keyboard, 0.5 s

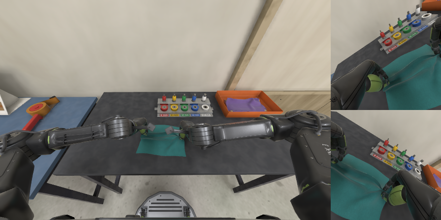R 78 500 294, -15 99 0, 5 0 100, 0, tips 15 40 123, 16 56 124, 7 45 62, -10 43 56, -22 42 51. L -102 499 310, 16 99 -3, -6 -2 -100, 0, tips 14 -48 123, 16 -63 125, 7 -45 63, -10 -43 56, -22 -42 51. Base. Head 0 46. Camera 1396, 0 72 69, 100 0 0

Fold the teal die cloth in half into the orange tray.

L> d1 f9 w2 z9 thumb 0 27 3 index -1 -12 3 middle 0 1 7 ring 0 2 9 little 1 2 6
